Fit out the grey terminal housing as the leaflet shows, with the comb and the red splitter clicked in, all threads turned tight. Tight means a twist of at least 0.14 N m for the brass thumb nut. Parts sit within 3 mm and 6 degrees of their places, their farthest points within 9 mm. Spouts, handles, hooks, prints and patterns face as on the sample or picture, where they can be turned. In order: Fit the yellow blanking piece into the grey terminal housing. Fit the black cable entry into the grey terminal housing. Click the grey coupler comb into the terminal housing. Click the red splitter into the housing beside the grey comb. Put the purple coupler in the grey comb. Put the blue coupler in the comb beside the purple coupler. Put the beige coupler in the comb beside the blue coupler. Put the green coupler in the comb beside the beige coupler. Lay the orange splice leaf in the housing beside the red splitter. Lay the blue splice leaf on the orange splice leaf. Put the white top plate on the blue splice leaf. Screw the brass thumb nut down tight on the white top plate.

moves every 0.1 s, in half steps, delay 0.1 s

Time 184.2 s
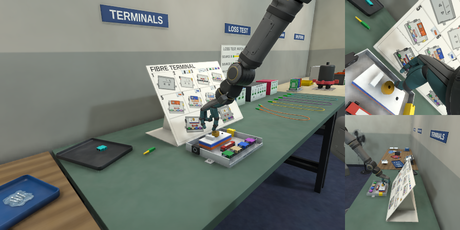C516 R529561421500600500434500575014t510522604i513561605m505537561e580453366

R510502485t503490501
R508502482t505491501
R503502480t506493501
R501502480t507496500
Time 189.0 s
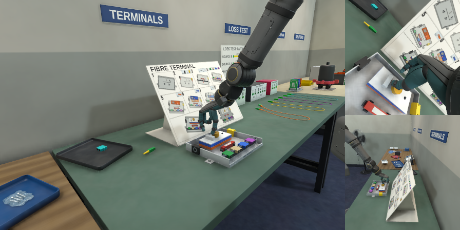C516 R527561416500600500434500575016t517520605i513561605m505537561e577451363

R497500517t495502499
R499500517t495500499
R502500517
R504500513t497497500
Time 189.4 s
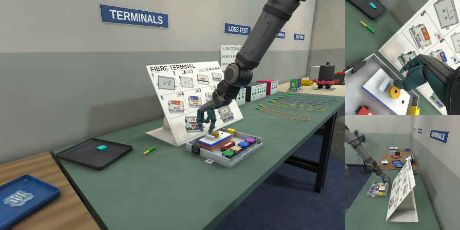C516 R526561418500600500434500575013t513523604i513561605m505537561e577452364

R507500513t498496500
R510500510t499495501
R511500509
R514500506t500495501
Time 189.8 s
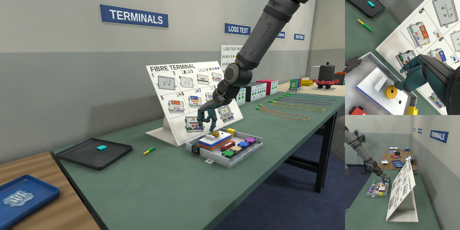C516 R527561420500600500434500575014t511522603i513561605m505537561e578453365

R515500502t500494501
R517500501
R517502495t499492501
R516502491
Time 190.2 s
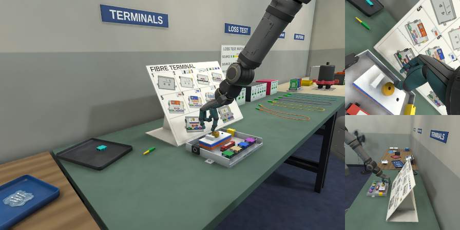C516 R529561421500600500434500575014t512522604i513561605m505537561e580453366

R515502486t499490501
R512502483t501489502
R508502482t502488502
R505502479t503487502
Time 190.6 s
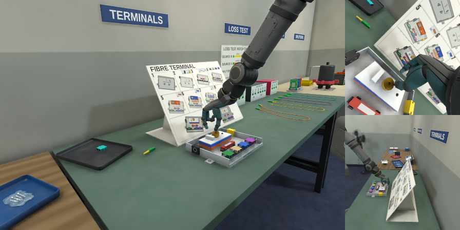C516 R531561421500600500434500575014t510522603i513561605m505537561e582452366

R504504477
R499504476t506486501
R499498501500500500500t507488501
Rt507492500
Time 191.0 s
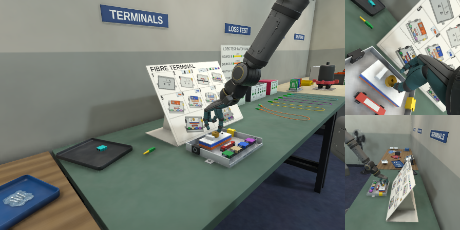C516 R532561418500600500433500575020t509516605i513561605m505537561e582451365

Rt505497500
Rt503501500
Rt502505500
Rt501507500
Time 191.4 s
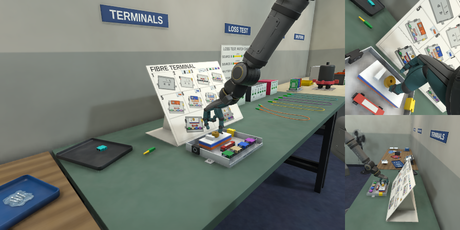C516 R532560419500600500433500575028t515507605i513561605m505537561e582451365

Rt500508500
Rt500509500
Rt499509500
Rt499510500
R501500499t498510499
R509500489t498511499
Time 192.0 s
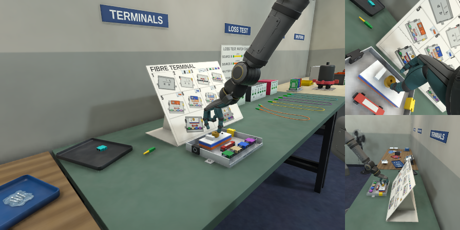C516 R532560419500600500433500575024t515512605i513561605m505537561e582451365

R512500481t498511498
R507500472t498510498
R498500472
R494500479t499502499
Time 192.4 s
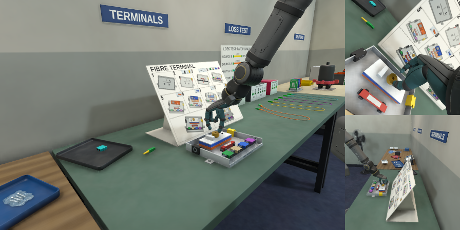C516 R533560417500600500434500575014t513522604i513561605m505537561e583450365

Rt500496500m500500501
Rt500494501
hold
Rm500500501
